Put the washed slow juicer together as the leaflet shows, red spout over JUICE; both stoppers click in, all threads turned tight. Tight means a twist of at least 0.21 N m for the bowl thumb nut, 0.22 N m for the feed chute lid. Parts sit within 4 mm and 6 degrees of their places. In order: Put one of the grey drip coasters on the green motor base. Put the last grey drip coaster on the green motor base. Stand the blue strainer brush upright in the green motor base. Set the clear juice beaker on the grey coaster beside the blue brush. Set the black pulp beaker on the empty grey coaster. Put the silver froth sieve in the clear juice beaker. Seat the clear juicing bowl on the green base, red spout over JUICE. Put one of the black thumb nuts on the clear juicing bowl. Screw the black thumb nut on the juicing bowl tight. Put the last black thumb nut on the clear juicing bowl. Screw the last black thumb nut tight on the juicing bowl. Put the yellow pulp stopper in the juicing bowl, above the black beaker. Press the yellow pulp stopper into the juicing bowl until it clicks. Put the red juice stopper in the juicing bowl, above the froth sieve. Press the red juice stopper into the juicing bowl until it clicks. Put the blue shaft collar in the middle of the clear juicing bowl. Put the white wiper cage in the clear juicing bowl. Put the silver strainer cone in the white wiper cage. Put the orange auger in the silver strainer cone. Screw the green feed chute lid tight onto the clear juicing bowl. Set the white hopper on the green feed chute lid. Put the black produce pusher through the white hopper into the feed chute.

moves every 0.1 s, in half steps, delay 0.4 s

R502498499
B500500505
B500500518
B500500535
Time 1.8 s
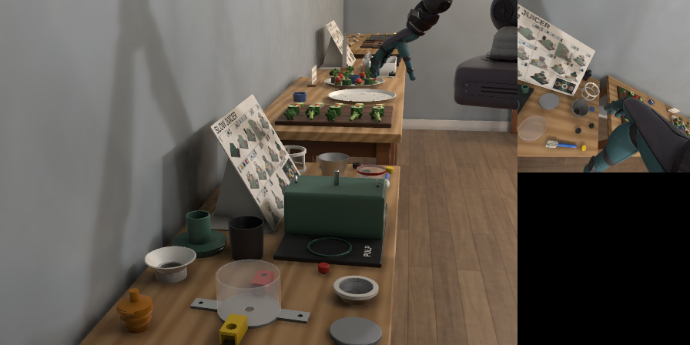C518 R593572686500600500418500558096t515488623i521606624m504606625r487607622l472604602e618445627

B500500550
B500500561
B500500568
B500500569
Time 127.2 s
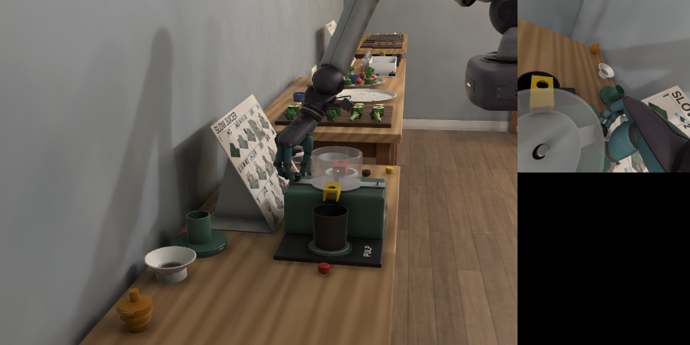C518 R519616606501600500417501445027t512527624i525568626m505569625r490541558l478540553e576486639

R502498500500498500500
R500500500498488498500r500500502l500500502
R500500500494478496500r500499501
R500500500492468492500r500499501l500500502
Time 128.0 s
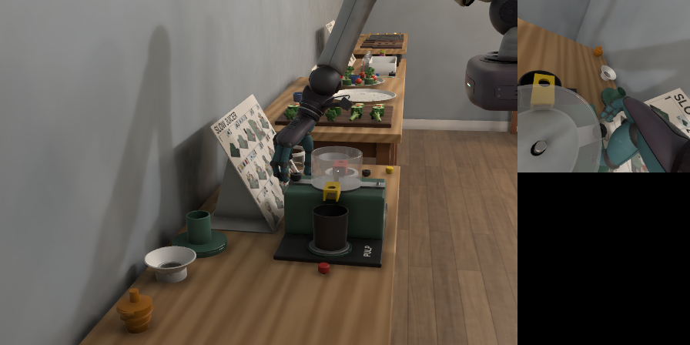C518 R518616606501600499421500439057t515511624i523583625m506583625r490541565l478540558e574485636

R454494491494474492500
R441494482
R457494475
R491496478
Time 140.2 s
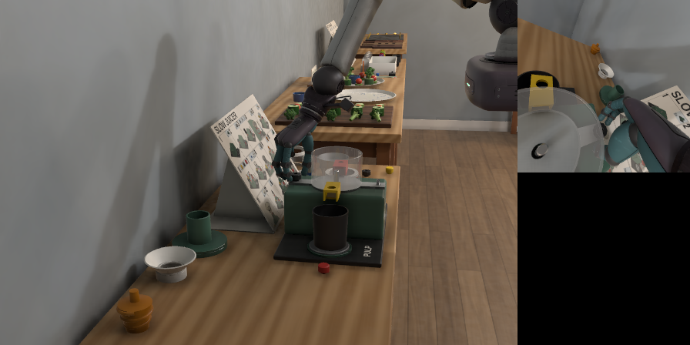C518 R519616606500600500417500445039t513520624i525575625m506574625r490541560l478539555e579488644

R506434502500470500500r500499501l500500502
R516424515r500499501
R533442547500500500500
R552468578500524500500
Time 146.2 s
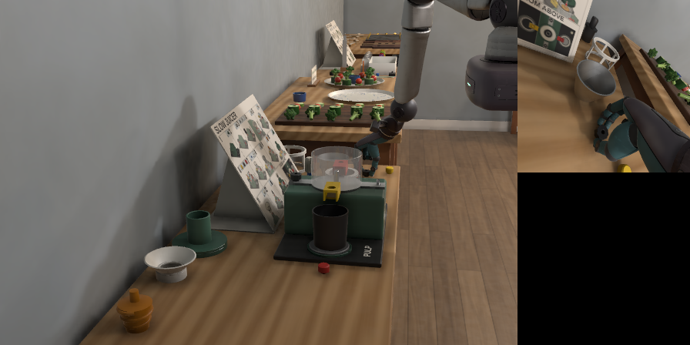C518 R579648704500600500430500571022t515527625i524565625m506565626r490540566l479539560e607510670

Rt501512498i499496499m500496499r500500499l500501499
Rt502517496i499495498m500494498r500500497l501500497
Rt502514496i499494497
Rt502515495i498492497m500493497r500500497l501500497
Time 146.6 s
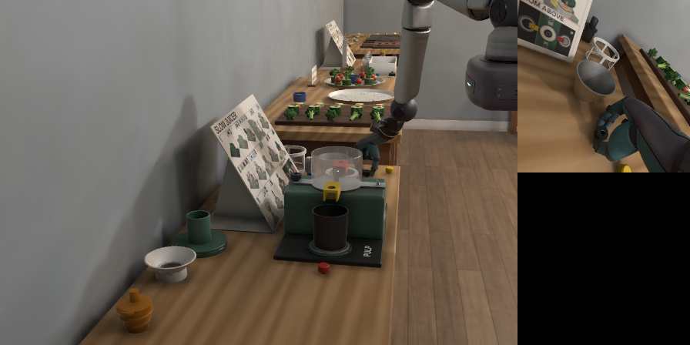C518 R579648704500600500430500571023t515526625i524561626m506565625r490540566l479539560e607510670

Rt502517495i498490497m500491497r500500497l501500497
R502480498t502519494
R502448496r500500497l500500498
R499418480502502500500r500500497l500500498
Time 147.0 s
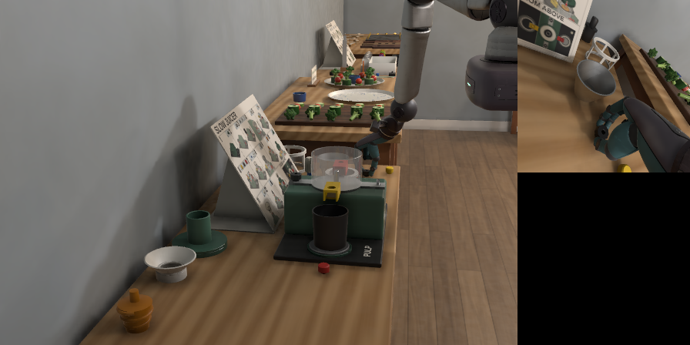C518 R579648704500600500430500571019t515529624i524562625m506565625r490540563l479539557e607510670

R495404452500508500500l500500498
R489408418500514500500
R487420392500518500500t502520493i498489496m499490496r500501498l500501499
R488434378500522500500t502523492i498488495m499489495l500501499
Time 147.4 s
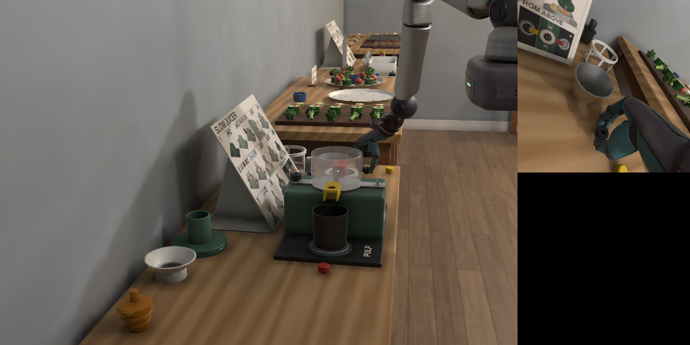C518 R579644704500600500430500571018t515529624i524561625m507564625r490540560l479539554e607508669

R488440372500524500500t503525491i498487495m499487495
R490444370500524498500t503526490i498486495r499501499l500501499
R488446370500524498500t503527490
R488450368500524498500i497487495m500487494r499502499l500501499
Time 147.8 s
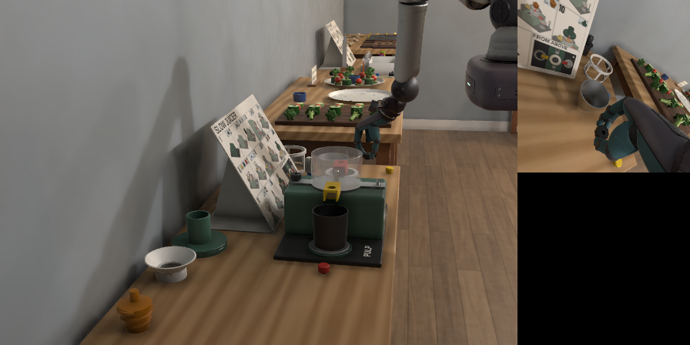C518 R577630691499600500435500576018t515530624i524561625m506564625r491540558l479540552e600493662

R488452366500524500500
R488456364500524500500
R488460364500526500500
R488466364500526500500
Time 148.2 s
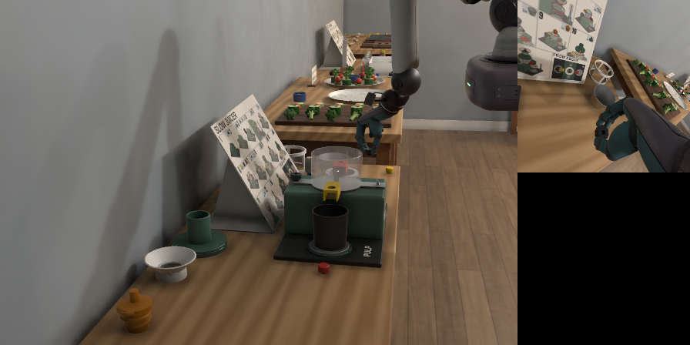C518 R574621671500600500446500584017t515530624i525560625m506564625r490541557l478541551e587483648

R488472362500526500500
R488476362500526498500
R488480362500526500500
R488484360500526500500
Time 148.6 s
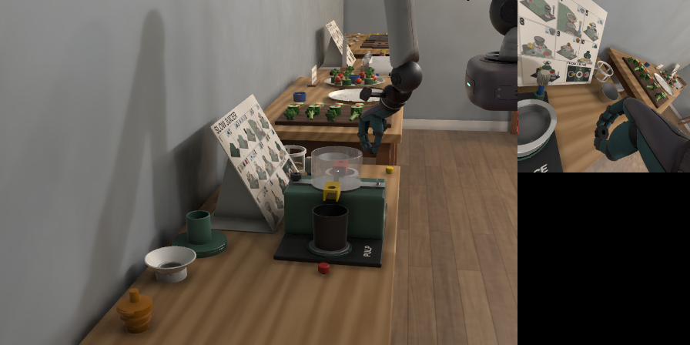C518 R572614649499600500458499591017t515530624i524560625m507564625r490542556l478541551e577476631

R488488360498526500500e485490394
R488490360498526498500e491494406
R488490360498526498500e496498420
R490498372500524498500
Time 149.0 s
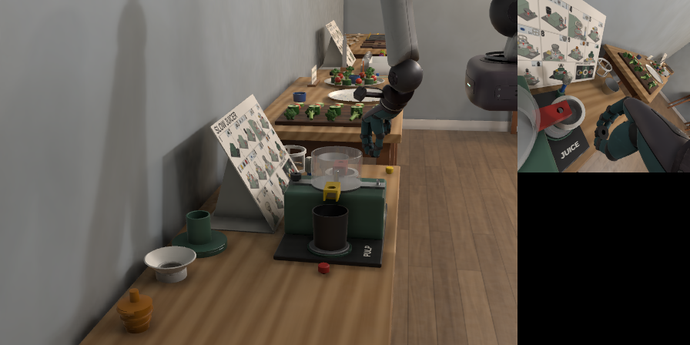C518 R569610627499600501472499596017t515530624i524560625m507564625r490542556l478541551e569473611

R495510394500520498500
R498518428500516500500
R501514460498508500500
R502508484498504500500t503519494i499491497m499490496r500501499l500501500
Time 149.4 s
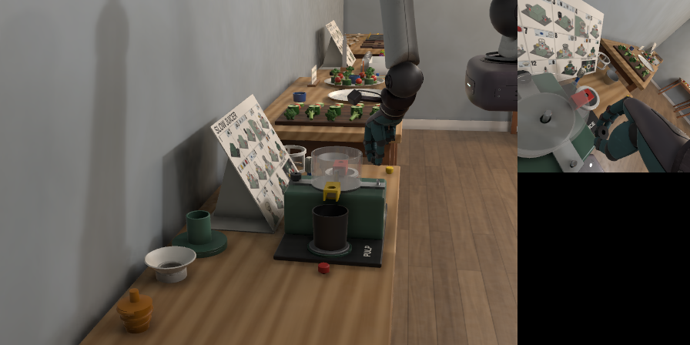C518 R567608605500600501485499599017t515530624i524560625m507564625r490542556l478541551e567471595

Ri499492497m499491496
hold
Rt502519494
hold
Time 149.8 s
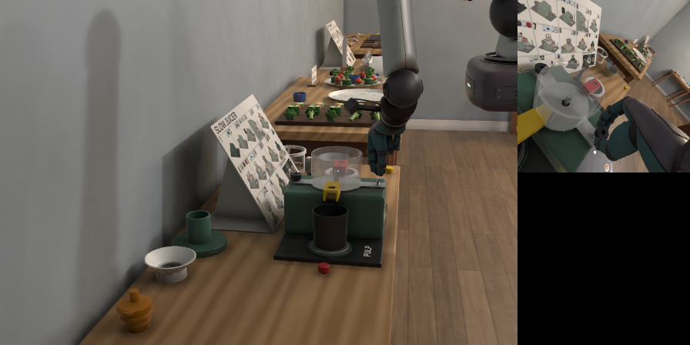C518 R566611593500600501493499600017t515530624i524560625m507564625r490542556l478541551e565475587

hold
R502498504
R502500506
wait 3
R502498502
